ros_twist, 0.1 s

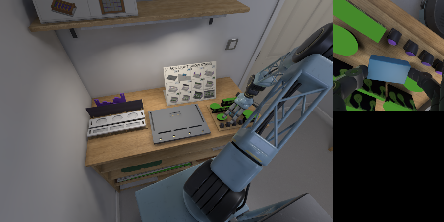R 456 -556 939, 6 6 -100, -32 95 3, 75, tips 0 -51 176, 30 108 170, 0 47 178, -30 108 170. Base. Camera 10 173 1780, 59 -25 -77, -38 -92 0

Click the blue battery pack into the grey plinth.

twist: {linear: {x: 0.043, y: 0.284, z: 0.020}, angular: {x: -0.01, y: -0.03, z: -0.20}}
gripper: {position: 0.059}
thumb: {thumb_x: 0.000, thumb_y: 0.000, thumb_z: 0.000}
index: {index_x: 0.000, index_y: 0.000, index_z: 0.000}
middle: {middle_x: 0.000, middle_y: 0.000, middle_z: 0.000}
ring: {ring_x: 0.000, ring_y: 0.000, ring_z: 0.000}
cmd_vel: {linear: {x: 0.000, y: 0.000}, angular: {z: 0.00}}
